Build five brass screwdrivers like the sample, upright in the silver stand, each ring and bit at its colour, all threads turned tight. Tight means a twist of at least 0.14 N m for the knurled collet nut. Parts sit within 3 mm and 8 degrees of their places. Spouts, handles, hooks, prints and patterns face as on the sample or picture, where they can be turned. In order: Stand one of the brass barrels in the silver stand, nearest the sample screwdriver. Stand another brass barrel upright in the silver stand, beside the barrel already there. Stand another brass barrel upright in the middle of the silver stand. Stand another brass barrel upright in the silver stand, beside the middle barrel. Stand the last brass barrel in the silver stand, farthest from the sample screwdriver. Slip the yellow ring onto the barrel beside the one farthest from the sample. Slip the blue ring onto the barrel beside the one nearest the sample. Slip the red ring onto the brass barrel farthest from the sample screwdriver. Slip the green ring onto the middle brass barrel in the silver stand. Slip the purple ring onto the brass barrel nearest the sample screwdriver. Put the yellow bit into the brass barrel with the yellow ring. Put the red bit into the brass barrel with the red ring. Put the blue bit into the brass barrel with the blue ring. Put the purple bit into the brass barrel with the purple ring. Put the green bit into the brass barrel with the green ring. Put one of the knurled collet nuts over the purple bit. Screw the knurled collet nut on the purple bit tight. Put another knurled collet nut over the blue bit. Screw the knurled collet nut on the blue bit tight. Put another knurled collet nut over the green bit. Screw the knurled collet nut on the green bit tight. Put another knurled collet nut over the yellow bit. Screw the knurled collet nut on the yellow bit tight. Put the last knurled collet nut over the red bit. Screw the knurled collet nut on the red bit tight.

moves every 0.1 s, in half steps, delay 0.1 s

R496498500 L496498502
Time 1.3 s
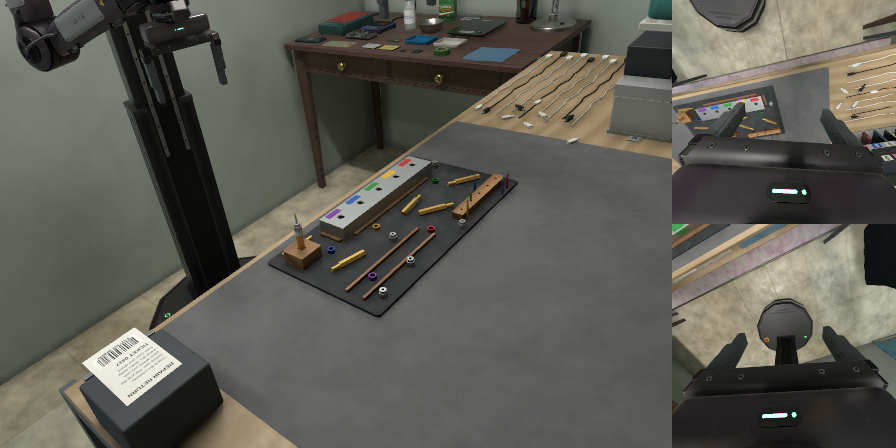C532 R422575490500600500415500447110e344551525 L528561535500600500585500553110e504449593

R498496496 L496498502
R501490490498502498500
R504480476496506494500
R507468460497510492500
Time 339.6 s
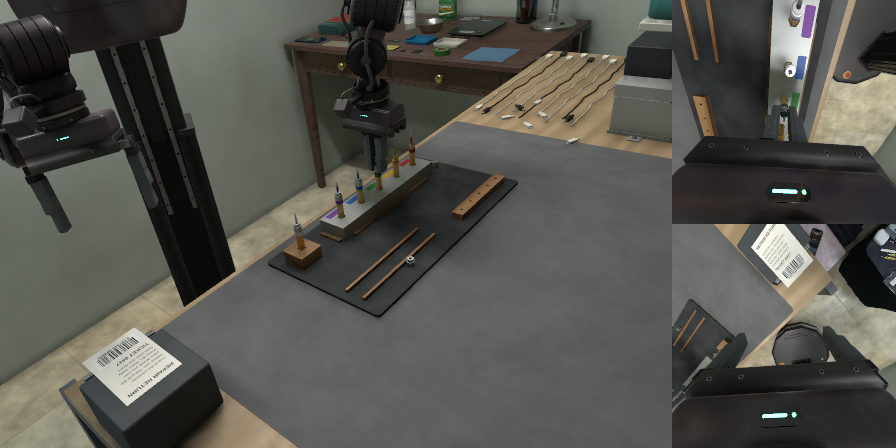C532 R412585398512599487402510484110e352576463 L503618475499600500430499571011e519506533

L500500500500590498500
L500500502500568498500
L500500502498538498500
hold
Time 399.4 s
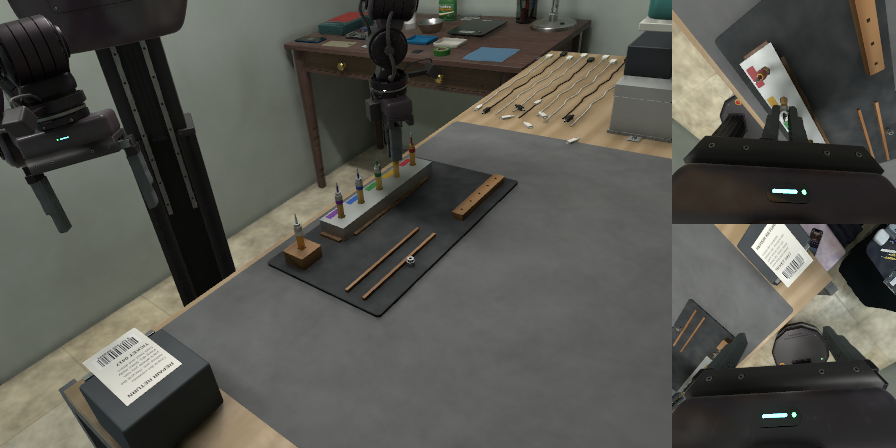C532 R412585398512599487402510484110e352576463 L513618485500600500517500401012e517496538

L498498500498536498497
L498498500498514500500
hold
hold
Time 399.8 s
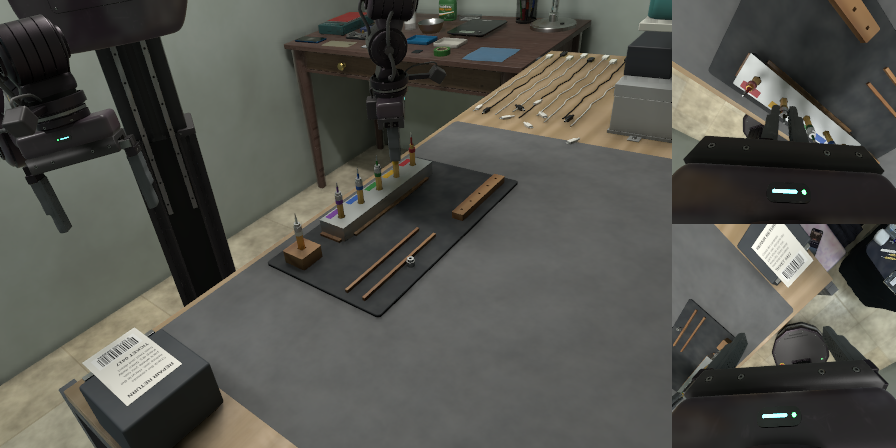C532 R412585398512599487402510484110e352576463 L513618485500600500488500401012e517495538

hold
hold
hold
L498498500500530500500
L498498500500560500500
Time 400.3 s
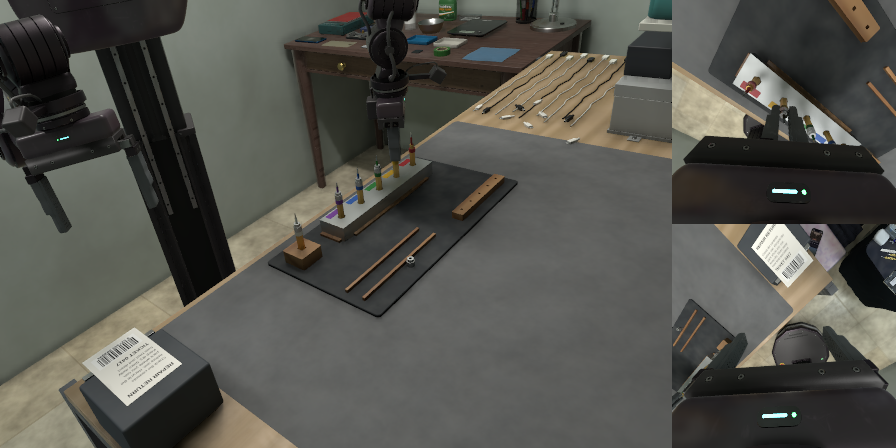C532 R412585398512599487402510484110e352576463 L513618485500600500485500401012e517495538

L496498500500568500500
L496498500500562500500
L496498502500538500500
hold
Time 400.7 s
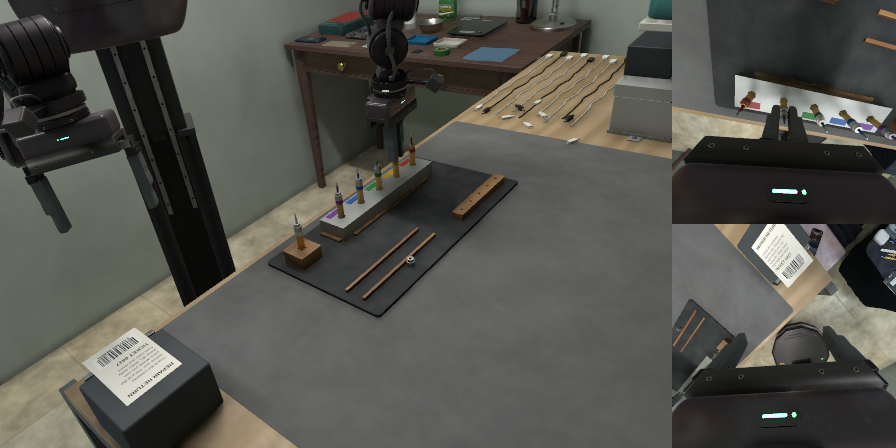C532 R412585398512599487402510484110e352576463 L513618485500600500442500419012e518495537

hold
L498498500500500500509
hold
hold
hold
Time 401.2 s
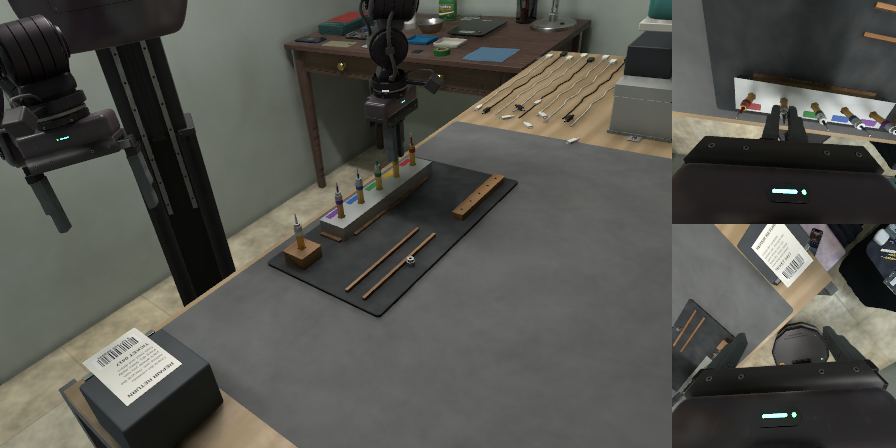C532 R412585398512599487402510484110e352576463 L513618485500600500440500420017e518495537

L498498502500494498500
L498498502500470498500
L498498504498444500500
L498498502498424500500
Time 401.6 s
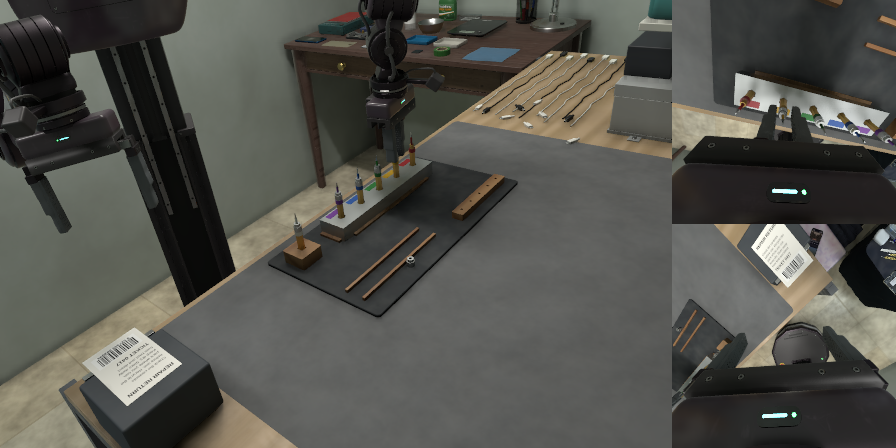C532 R412585398512599487402510484110e352576463 L513618485501600500453500412021e518495537

L496498502500416500479
L496500502500430500500
L498500502500450500500
L498498500500472500500
